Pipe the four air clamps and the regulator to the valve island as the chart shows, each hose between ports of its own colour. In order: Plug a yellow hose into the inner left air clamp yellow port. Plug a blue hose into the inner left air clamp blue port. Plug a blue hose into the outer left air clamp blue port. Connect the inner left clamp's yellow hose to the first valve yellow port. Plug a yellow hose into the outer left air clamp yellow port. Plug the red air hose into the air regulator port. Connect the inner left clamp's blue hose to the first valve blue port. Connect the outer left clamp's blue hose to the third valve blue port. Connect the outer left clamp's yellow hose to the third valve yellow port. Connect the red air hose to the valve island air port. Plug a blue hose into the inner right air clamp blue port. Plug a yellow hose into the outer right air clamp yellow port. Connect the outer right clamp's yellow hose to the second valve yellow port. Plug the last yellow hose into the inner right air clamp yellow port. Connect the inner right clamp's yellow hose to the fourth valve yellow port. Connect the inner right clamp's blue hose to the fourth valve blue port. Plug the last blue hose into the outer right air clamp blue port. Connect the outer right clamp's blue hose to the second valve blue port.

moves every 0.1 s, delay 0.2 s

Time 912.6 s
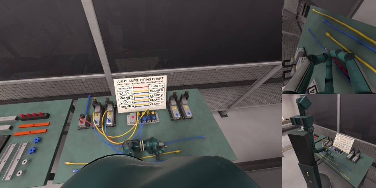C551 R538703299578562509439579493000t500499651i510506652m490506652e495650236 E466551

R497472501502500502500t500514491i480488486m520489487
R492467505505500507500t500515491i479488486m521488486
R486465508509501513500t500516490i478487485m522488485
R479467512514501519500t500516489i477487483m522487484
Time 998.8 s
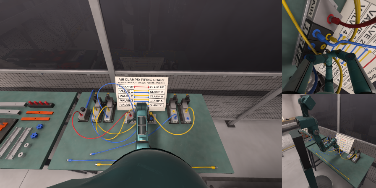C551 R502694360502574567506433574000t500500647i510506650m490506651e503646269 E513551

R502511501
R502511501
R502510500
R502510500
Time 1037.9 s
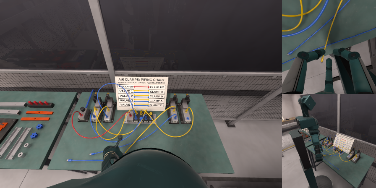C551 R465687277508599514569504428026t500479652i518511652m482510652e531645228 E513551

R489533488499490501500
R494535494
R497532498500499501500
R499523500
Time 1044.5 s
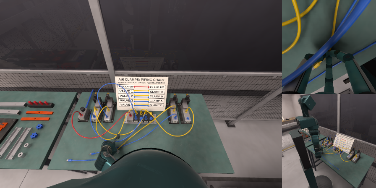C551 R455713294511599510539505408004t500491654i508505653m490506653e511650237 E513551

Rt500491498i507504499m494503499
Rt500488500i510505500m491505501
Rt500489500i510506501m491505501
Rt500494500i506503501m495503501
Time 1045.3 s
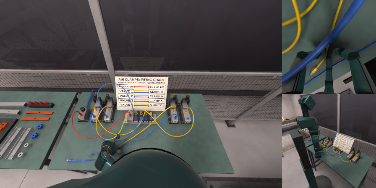C551 R455713294511599510539505408026t500479652i518511653m482511652e511650237 E513551

R500498500
R500494500
R500488500
R500481500
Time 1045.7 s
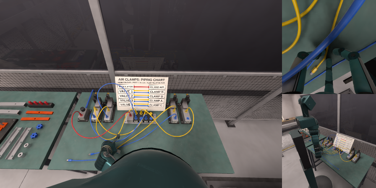C551 R455712294511599510539505408026t500479653i518511653m482511652e511650236 E513551

R500477500
R500475500
R500478500
R500485500
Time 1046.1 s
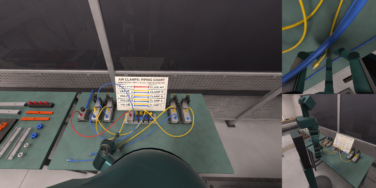C551 R455704294510599510539505408026t500479653i518511653m482511652e512650236 E513551

R500492500
hold
R500499500
hold
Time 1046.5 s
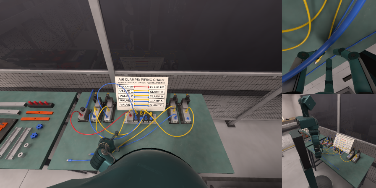C551 R455698294510599510539505408026t500479653i518511653m482511652e511650237 E513551

hold
R499499496
R499499490
R499498481
R498496474
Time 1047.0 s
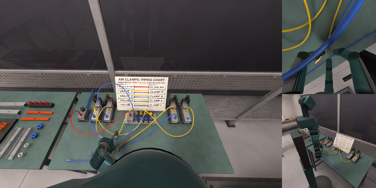C551 R455698292511599510539505408026t500479653i518511653m482511652e512650236 E513551

R497496471
R497496472
R499497478
R499498486
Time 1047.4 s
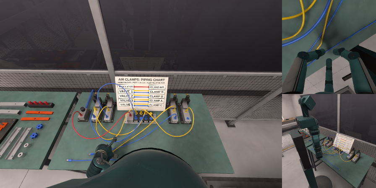C551 R454696280510599510539506408026t500479653i518511653m482511652e516649237 E513551

R499499494
hold
hold
hold
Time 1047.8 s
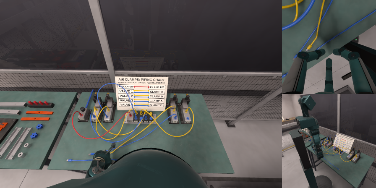C551 R453696276510599510539505408026t500479653i518511653m482511652e517649238 E513551

hold
hold
hold
hold
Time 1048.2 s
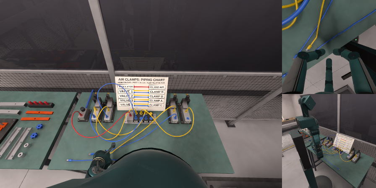C551 R453696276511599510539505408026t500479653i518511653m482511652e517649238 E513551

hold
hold
hold
hold
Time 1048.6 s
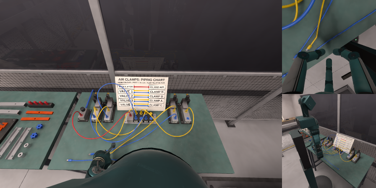C551 R453696276511599510539505408026t500479653i518511653m482511652e517649238 E513551

hold
hold
hold
hold
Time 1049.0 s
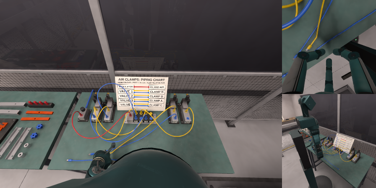C551 R453696276511599510539505408026t500479653i518511653m482511652e517649238 E513551

R499501499499504501500
R498502499496508502500
R496503499493514503500
R495504499491519504500
R494505499488524505500
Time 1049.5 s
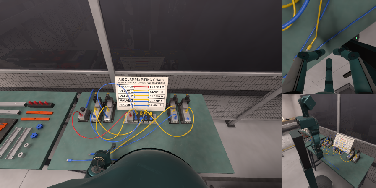C551 R452696276508600503527501404026t500479653i518511653m482511652e515650238 E513551

R493506498486528506500
R492506498485530506500
R493506498485529506500
R493506498485529506500
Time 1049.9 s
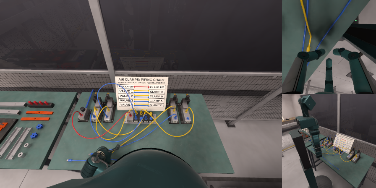C551 R449699274497598482488482402026t500479653i518511653m482511652e508650239 E513551

R492506497485530505500
R492506497485530505500
R493505497486529505500
R493505497486529505500
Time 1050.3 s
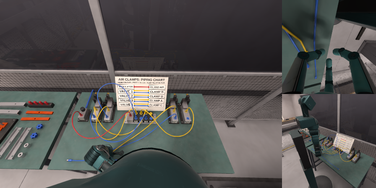C551 R446701273479592468455462419026t500479653i518511653m482511652e504650241 E513551

R493505497485529505500
R493504498484529505500
R493504498484529504500
R493503497484530503500
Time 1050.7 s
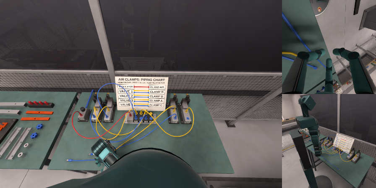C551 R441703271453580462429441462026t500479653i518511653m482511652e504650241 E513551

R493502497484530503500
R494502498484529503500
R494501498483528502500
R495499499482528501500
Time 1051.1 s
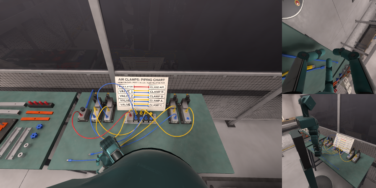C551 R438704270434569470426434510026t500479653i518511653m482511652e505650239 E513551

R495498500482528501500
R496497500481528500500
R496496500480527500500
R497494501479526499500
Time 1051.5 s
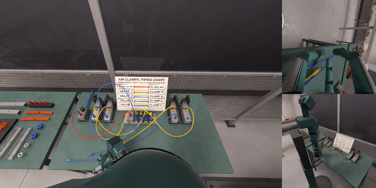C551 R435703270423562483441442557026t500479653i518511653m482511652e507650237 E513551

R498493503479526499500
R499492503478526498500
R500491504477525498500
R501489505477524498500
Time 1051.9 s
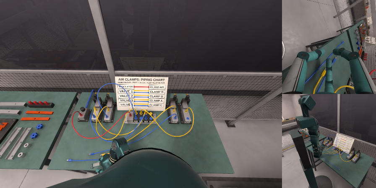C551 R434701272420559493466463586026t500479653i518511653m482511652e508650234 E513551

R502488506476523498500
R503488507476522498500
R504487508475522497500
R506486508474521497500
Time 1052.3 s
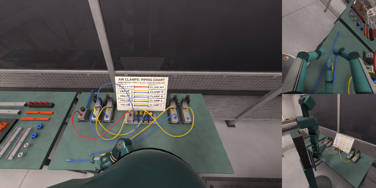C551 R435696274421561501499498600026t500479653i518511653m482511652e508650232 E513551

R508485509473520498500
R509484510472519498500
R510484511472519498500
R512484512472518498500
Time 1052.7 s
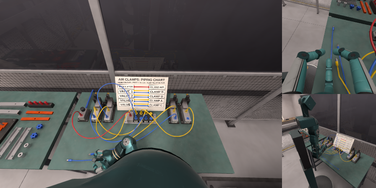C551 R438689278424565500530536589026t500479653i518511653m482511652e507650231 E513551

R513484511472518498500
R513483512471517498500
R513485511472516499500
R512492510475515499500
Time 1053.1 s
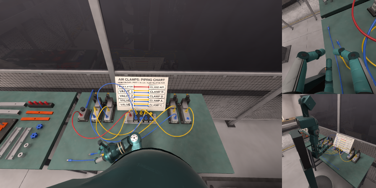C551 R444681283424565491553569550026t500479653i518511653m482511652e505650232 E513551

R510501508479513499500
R507514506485509499500
R504526504491505500500
R502536502
